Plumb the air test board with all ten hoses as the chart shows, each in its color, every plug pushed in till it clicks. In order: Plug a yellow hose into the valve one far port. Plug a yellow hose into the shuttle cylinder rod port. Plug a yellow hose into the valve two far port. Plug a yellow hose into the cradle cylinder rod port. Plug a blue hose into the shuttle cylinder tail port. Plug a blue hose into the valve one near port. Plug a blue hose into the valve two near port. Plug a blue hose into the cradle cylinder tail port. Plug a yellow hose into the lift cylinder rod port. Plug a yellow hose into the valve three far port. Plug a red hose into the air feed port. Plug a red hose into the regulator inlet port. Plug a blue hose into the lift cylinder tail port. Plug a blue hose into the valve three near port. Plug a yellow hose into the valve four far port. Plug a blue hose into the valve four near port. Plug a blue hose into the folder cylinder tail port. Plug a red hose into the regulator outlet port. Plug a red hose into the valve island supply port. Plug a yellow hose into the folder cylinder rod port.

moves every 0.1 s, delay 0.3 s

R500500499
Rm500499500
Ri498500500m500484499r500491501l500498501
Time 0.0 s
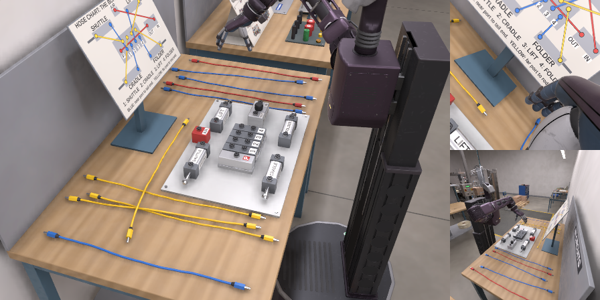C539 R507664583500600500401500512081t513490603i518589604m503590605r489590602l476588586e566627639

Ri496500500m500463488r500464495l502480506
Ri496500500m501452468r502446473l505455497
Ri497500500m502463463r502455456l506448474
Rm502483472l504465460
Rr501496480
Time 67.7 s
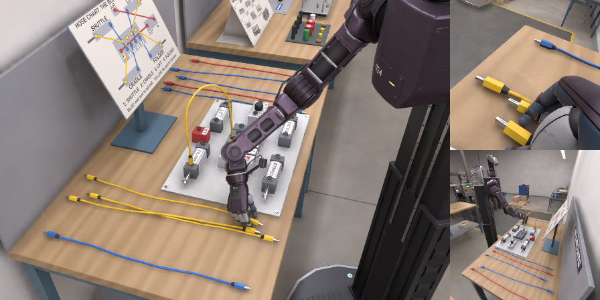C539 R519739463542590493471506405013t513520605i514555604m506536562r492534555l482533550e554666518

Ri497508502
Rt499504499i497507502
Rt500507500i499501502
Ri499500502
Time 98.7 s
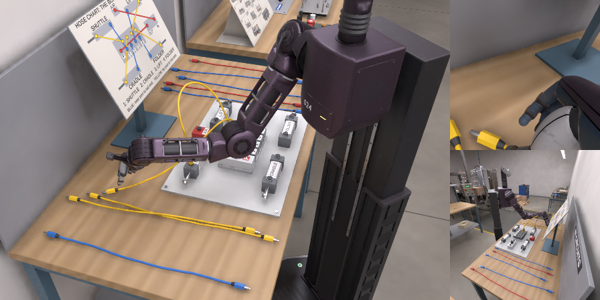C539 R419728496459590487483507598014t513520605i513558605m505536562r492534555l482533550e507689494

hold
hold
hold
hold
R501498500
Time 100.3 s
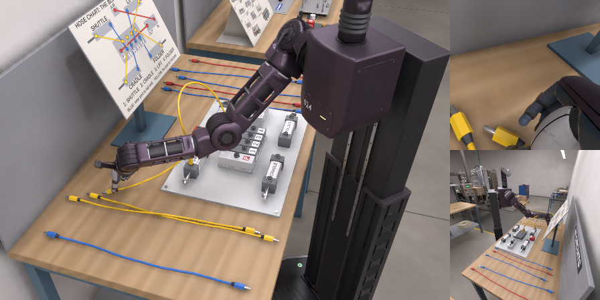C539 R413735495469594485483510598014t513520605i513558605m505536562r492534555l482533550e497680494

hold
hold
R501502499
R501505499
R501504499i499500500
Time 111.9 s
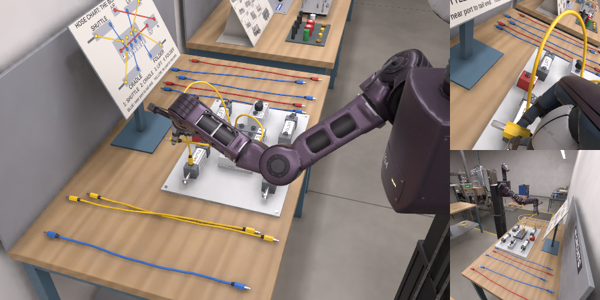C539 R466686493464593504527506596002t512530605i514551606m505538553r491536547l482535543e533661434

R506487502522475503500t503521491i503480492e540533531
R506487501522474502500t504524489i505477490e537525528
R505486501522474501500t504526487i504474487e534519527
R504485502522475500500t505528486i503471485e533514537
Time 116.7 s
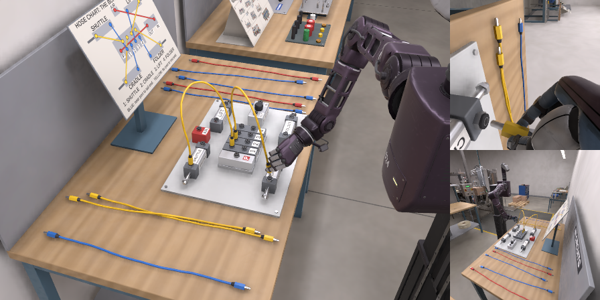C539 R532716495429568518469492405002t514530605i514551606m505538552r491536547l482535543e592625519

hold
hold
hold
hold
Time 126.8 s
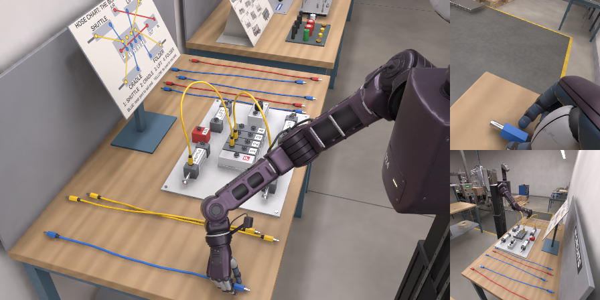C539 R506738409542591492470506405008t512526605i513555605m506537562r492534556l482533550e546670463

Rt501506498i501493498
Rt502518493i503482493m500500498r500500498l500500498
Rt504529486i506472486m500500497
Rt504530485i506471485r500500497l501500498
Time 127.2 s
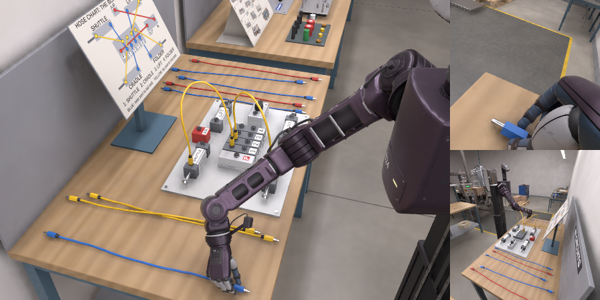C539 R506738409542591492470506405005t513528605i513554606m506537562r492534556l482533550e546670463

Rt504529485m500500497l501501498
Rm500500497r500500498
Rr500500498l500500498
Rm500500497r500500498l500500498
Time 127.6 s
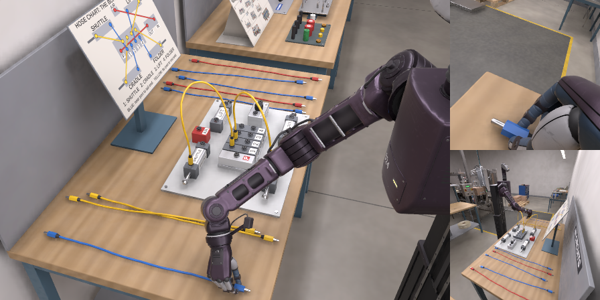C539 R507738409542590492470506405001t513530604i513551604m506537559r492533553l482533548e546671463

hold
Rm500500498r500500498l500500498
Rm500500498r500500498
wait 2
Rm500501499r500501499l500501499
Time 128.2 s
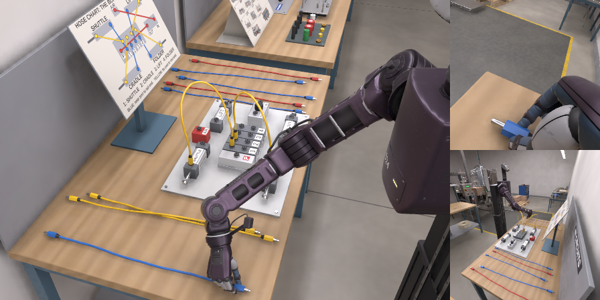C539 R507738409542590492470506405001t513531604i513551604m506537554r492533549l482533544e546671463

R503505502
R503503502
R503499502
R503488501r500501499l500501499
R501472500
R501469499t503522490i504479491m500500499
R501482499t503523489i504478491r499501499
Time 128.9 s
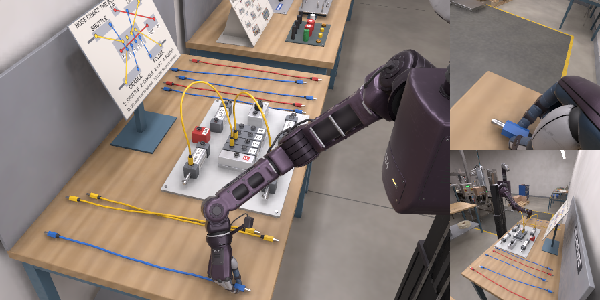C539 R507738410542590493470507405001t513531604i513551604m506538553r492534548l482534543e547670465

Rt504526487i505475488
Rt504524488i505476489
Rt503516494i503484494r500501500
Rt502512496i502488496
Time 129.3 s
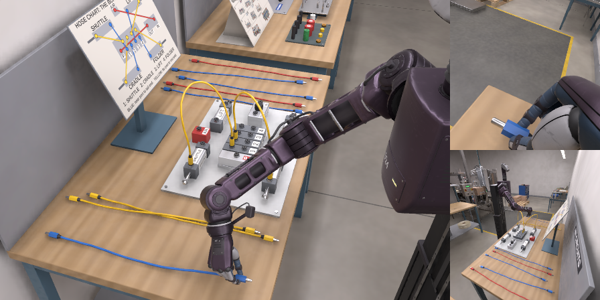C539 R507729410542590494470507405001t513531604i513551605m506538552r492535547l482535542e547669469

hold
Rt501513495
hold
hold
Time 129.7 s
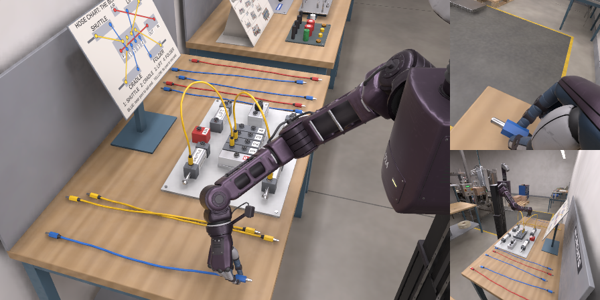C539 R507729410543590494470507405002t513530604i514552605m506538552r491536547l482535542e547669469

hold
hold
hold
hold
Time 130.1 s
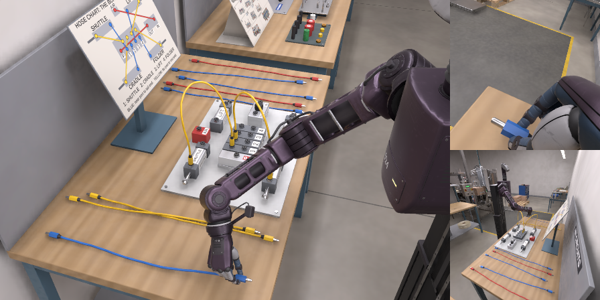C539 R507729410543590494470507405002t513530604i513552605m506538552r491536547l482535542e547669469

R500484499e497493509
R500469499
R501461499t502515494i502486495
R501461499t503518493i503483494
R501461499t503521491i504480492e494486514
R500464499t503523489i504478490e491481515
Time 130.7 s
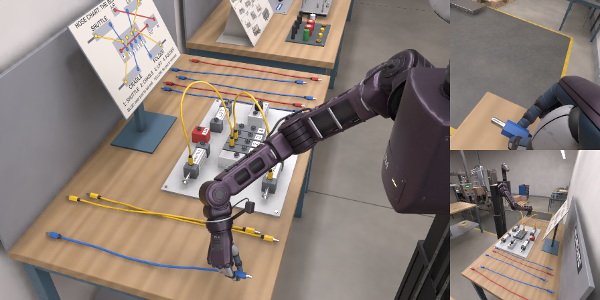C539 R507721410542590494470507405002t513530604i513552605m506538552r491536547l482535542e546665474

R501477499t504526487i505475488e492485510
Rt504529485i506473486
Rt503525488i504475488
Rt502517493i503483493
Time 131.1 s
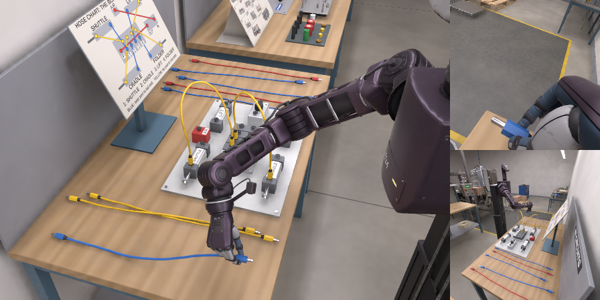C539 R507707410542590494470507405001t513531604i513551605m506538552r491536547l482535542e543659479

Rt502512496i502488496
hold
Rt502513495
B500497500
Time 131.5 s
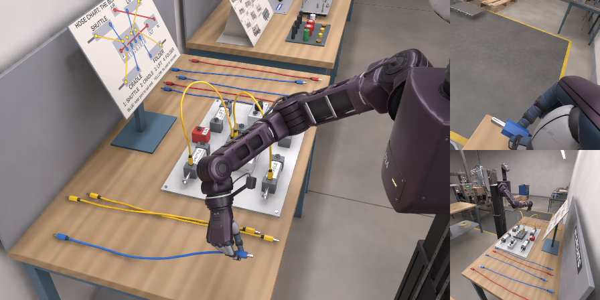C539 R507706410543590494470507405001t513531604i513551605m506538552r491536547l482535542e543659479

B501490500
B503481500
B504471500
B504463500
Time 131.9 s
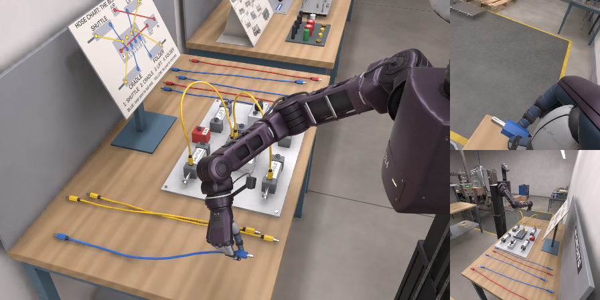C539 R507706410543590494470508405002t513530604i513552605m506538552r491536547l482535542e543659481

B505456500
B506451500
B507445500
B507442500
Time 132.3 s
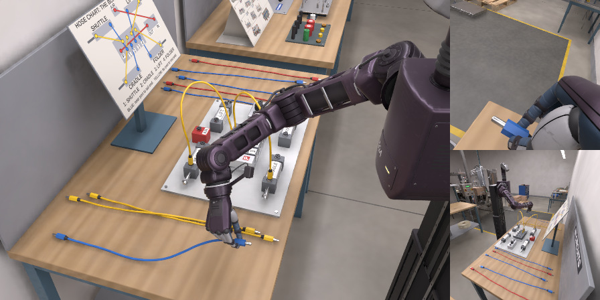C539 R506706424543590494470508405002t513530604i513552605m506538552r491536547l482535542e542659496

B507441500
B507440499
B507441499
B507443500
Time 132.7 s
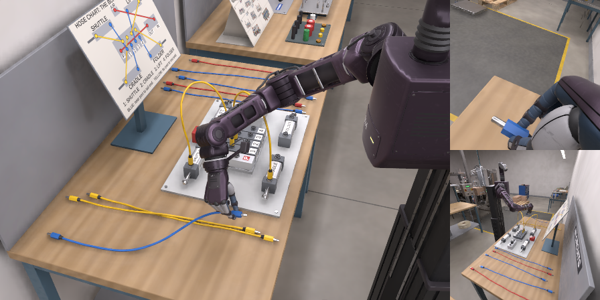C539 R504706448543590494470507405002t513530604i513552605m506538552r491536547l482535542e540659520

B507449500
B506455500
B505461500
B504469500
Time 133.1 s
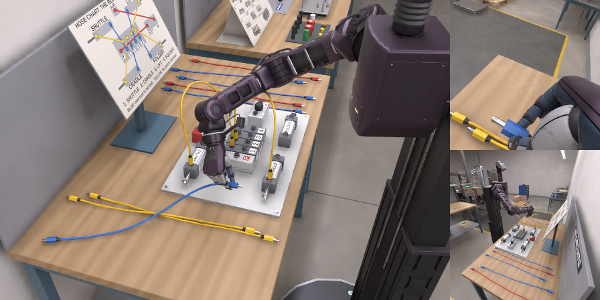C539 R503706473543590493470507405002t513530604i513552605m506538552r491536547l482535542e538659544

B503477500
B501486500
hold
hold
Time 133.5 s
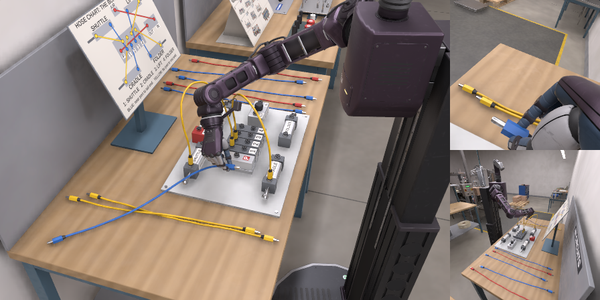C539 R501706489543590493470507405002t513530604i513552605m506538552r491536547l482535542e537659558

hold
hold
hold
hold
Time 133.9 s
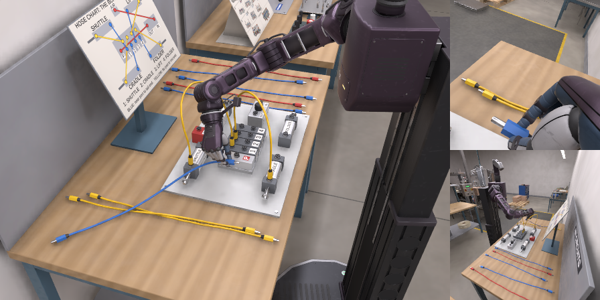C539 R501706490543590494470507405002t513530604i513552605m506538552r491536547l482535542e537659560

hold
hold
hold
hold
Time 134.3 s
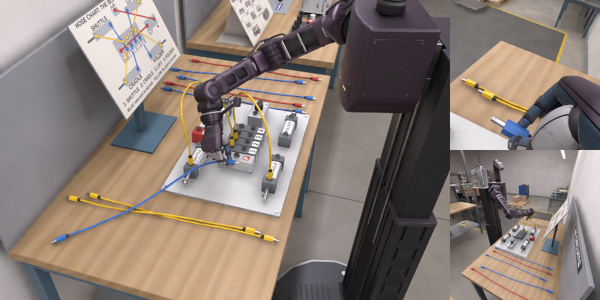C539 R501706491543590493470507405002t513530604i513552605m506538552r491536547l482535542e537659560

hold
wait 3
R505489496
R509477491
R516469483500499501500e492485507
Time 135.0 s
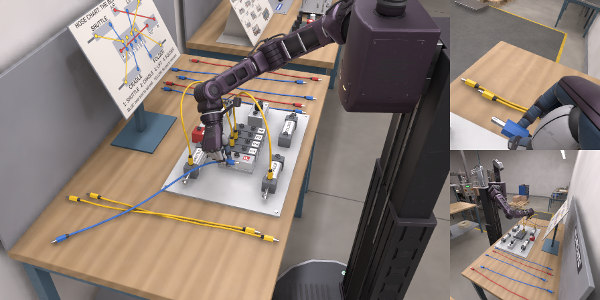C539 R501706491543590493470507405002t513530604i513552605m506538552r491536547l482535542e537659560

R524466476500496501500t501516494i503485494e489484504
R534466466500493502500t501519492i503482492
R541468459500490503500t502522490i504479491e484492487
R545472455500489504500t503525488i504476489e480490480
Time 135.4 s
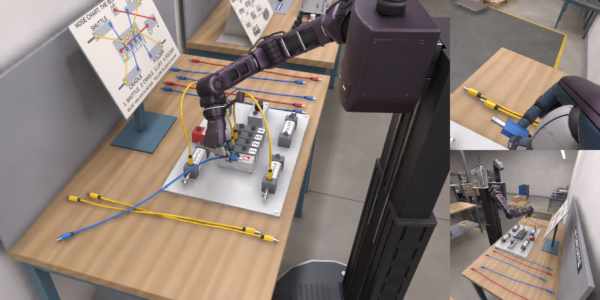C539 R506697486542591494471507405002t513530604i513552605m506538552r491536547l482535542e534654562

R546477454500487504500t504527486i505474487e480494471
R548480452499486504500t505528485i506473486e479496463
R549483452498485505500e477492457
R550483453498483506500t504525488i504475488e478490450
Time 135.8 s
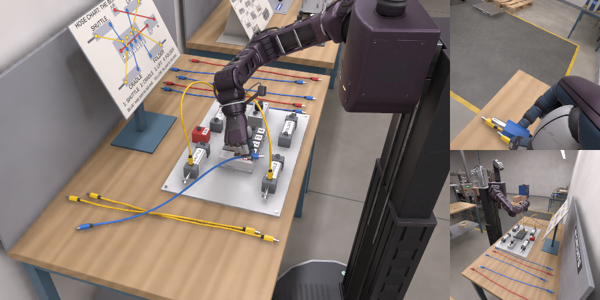C539 R522685470538593500484506402001t512531604i513551605m506538552r491536547l482535542e527651554

R548481456497480508500t505527485i506472485e478481446
R538475469495476511500e480474455
R523469487493474514500t504525488i504475488
R498467515492479514500t505528486i506472486
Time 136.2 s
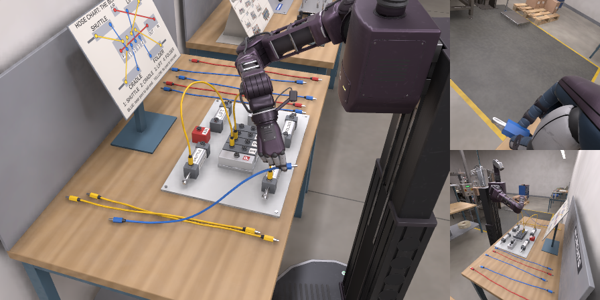C539 R541678452530595506506504400001t512531604i513551605m506538552r491536547l482535542e518647534

R477469537492487513500t504521491i504479491
R464474551493496511500t503516493i502483493
R461479554494502510500t504520492i504480492
R461484554495506509500t503523489i504477490
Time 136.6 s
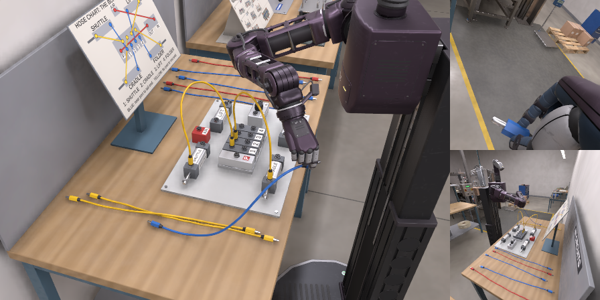C539 R546666450509600503536500407001t512531604i513551605m506538552r491536547l482535542e513636535

R461487553496509508500t504526487i505475488
R461490554497512508500t504528485i505473486
R462493555497514508500i505472485
R463497555498515510500t505528485
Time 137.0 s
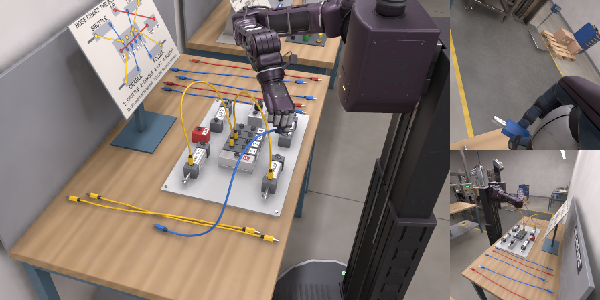C539 R530658471495600494533496406001t513531604i514551605m506538552r491536547l482535542e521630562

R463501555498516511500
R465507554498516514500
R466513554498517516500t505525488i505475488
R468522552498515519500t505521491i504479491
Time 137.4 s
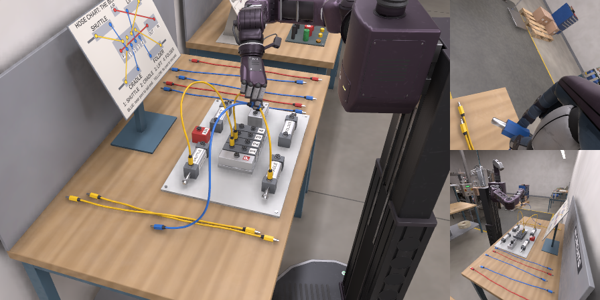C539 R514655494482598492515495401001t512531603i513551605m506538552r491536547l482535542e539627583

R469530550498512520500t505524489i505476489
R474541544498507520500t505527486i506474486
R477549537498503518500t505528485i506473486
R479556529499501517500t504528485
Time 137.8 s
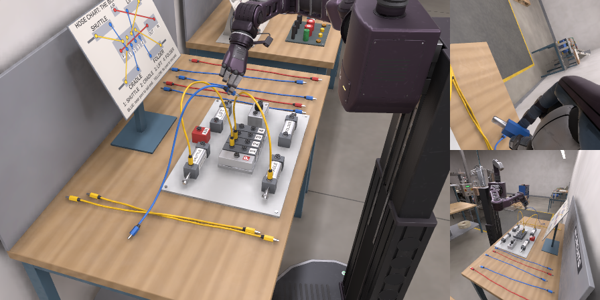C539 R499662516458591495495492400001t513531604i513551605m506538552r491536547l482535542e559627594

R480561523499500515500
R482563517499500513500
R482562513500500510500
R484556508500501508500
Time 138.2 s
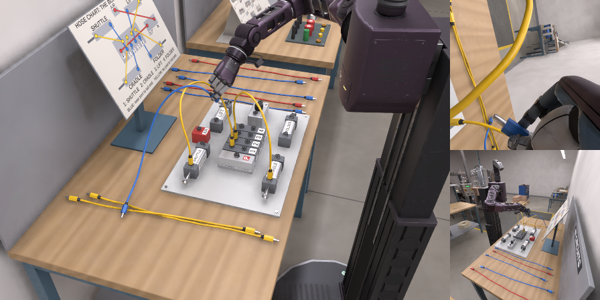C539 R489681531437578495493488401001t514531604i513551605m506538552r491536547l482535542e566632595

R487547504
R491536501499501503500t503529485i506471485
R493526500500500502500
R496514499500500501500
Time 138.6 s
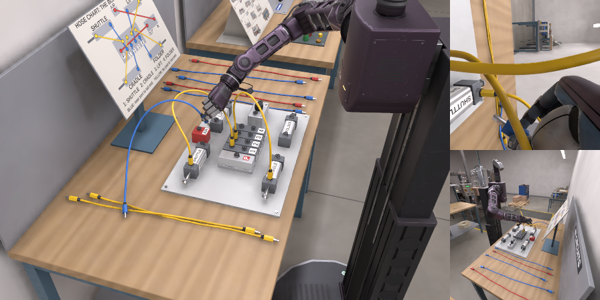C539 R482704537428569494495487401001t514531604i513551605m506538552r491536547l482535542e567650588

R498505498t502523490i505477490
Rt501515495i503485495
Rt500514495i502486495
hold
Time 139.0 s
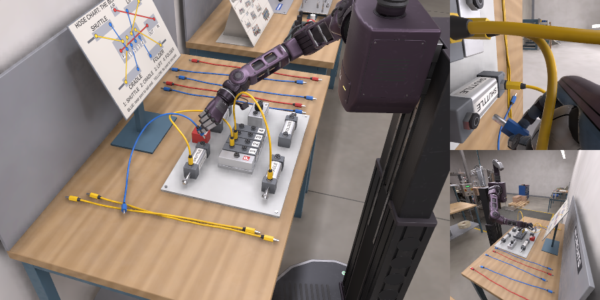C539 R479713537427568494495486401001t514531604i513551605m506538552r491536547l482535542e568658583

Ri502485495
hold
hold
R500500498
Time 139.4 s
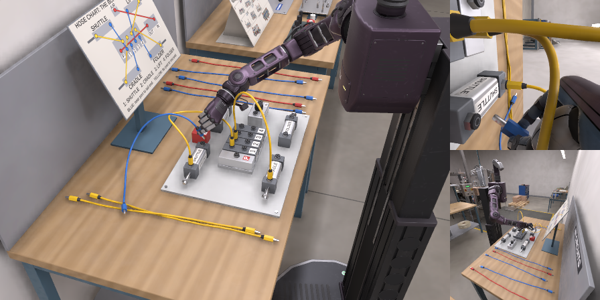C539 R479714537427568494495486401002t513530604i513551605m506538552r491536547l482535542e567658583

hold
hold
R500499499
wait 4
R496506500504500500500
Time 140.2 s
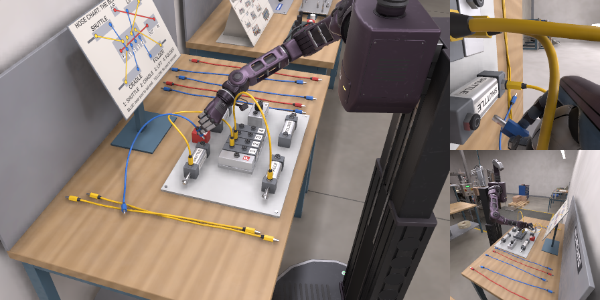C539 R479714537427568494495486401002t513530604i513552605m506538552r491536547l482535542e567658583

R492512500507500500500
R493510500
hold
hold
hold
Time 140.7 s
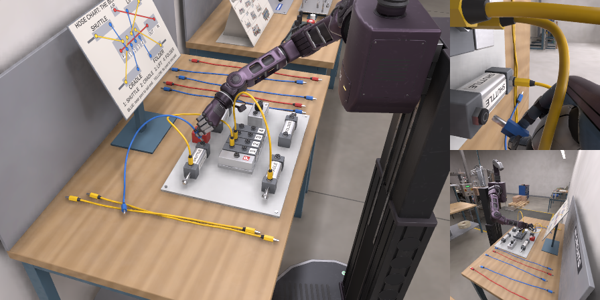C539 R477717538427568498495492400002t513530604i513552605m506538552r491536547l482535542e564658581

hold
hold
R501500499
hold
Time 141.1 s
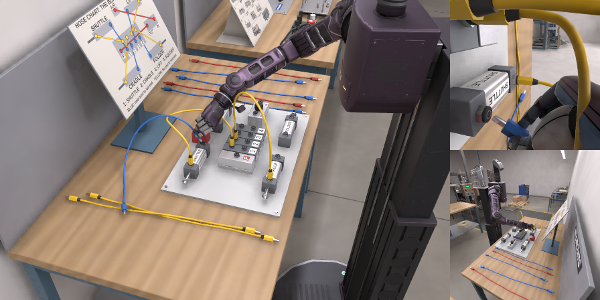C539 R477717538427568498495492400002t513530604i513552605m506538552r491536547l482535542e565658581

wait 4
R500500499
R500501499
R501502499
R502503498
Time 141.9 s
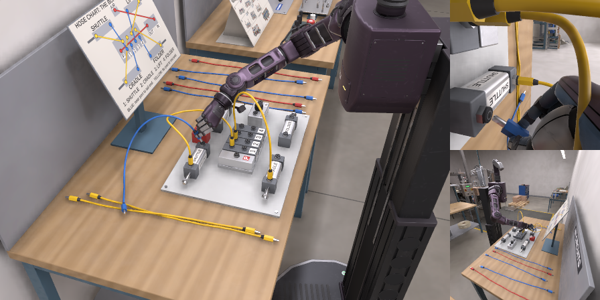C539 R477717538427568498495492400002t513530604i513552605m506538552r491536547l482535542e565658581

R503504498
R503504498
hold
R502501498t502516494i503483494
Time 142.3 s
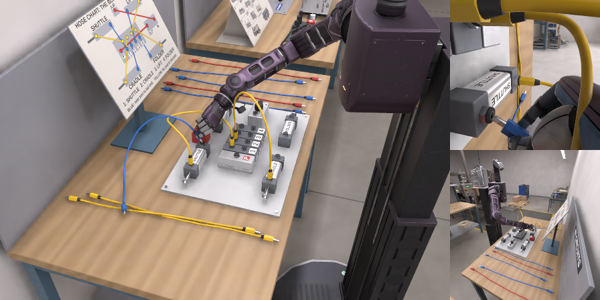C539 R478718538427568498495492400002t513530604i513552605m506538552r491536547l482535542e565659581

R504500498t503519492i504480492
R507499497t502516494i503483493
R509500497t503519492i502480491
R510501498t503521491i498477490
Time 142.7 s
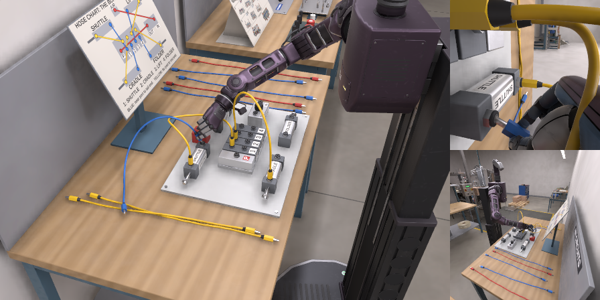C539 R478719537427568498495492400002t512531604i513552606m506538552r491536547l482535542e566659581

Rt505524489i502474488
Rt506527487i502472485
Rt508529485i505469483
hold
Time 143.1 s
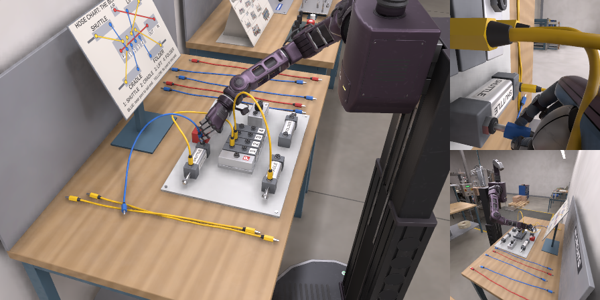C539 R481719537427568498495492400000t510532604i515552606m506538552r491536547l482535542e568659582

hold
Rt508530484
hold
hold
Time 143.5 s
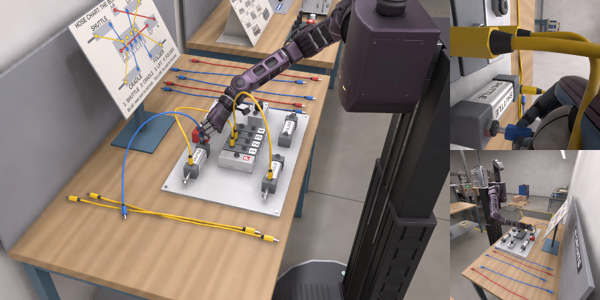C539 R481719537427568498495492400000t509532604i513551605m506538552r491536547l482535542e568659582

R503500501
R504501503
R504503502
R503506501
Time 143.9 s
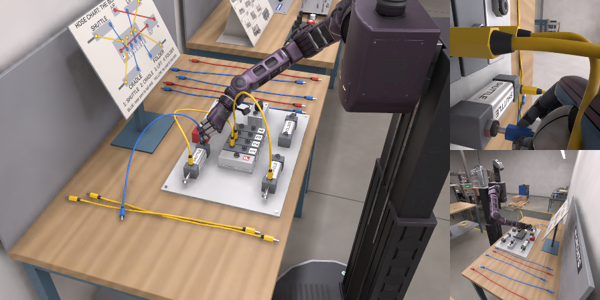C539 R481719537427568498495492400000t509532604i513551605m506538552r491536547l482535542e568659582

R502509501
R502512501
R502514501
R502515501
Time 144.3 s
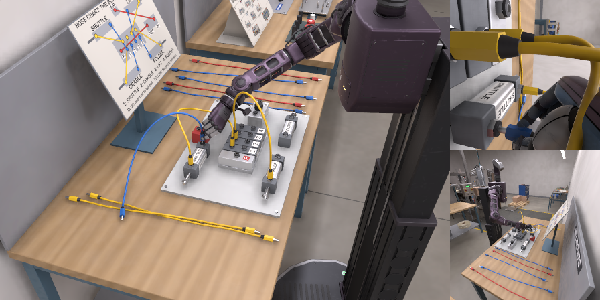C539 R482720537427568498495491400000t509532604i513552605m506538552r491536547l482535542e569660581

R501513501t509528486
hold
hold
Rt512527486
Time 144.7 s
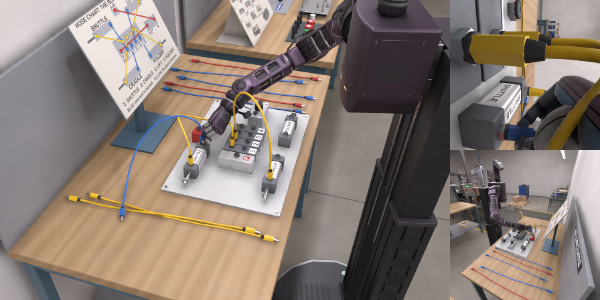C539 R482723537426567497495491401000t505533603i513552606m506538552r491536547l482535542e570663579

hold
R501505500t507514495i503483494
R501502499t499500500i500499500
R501500498t500498500i500502500
R500499498t501496500i500504500
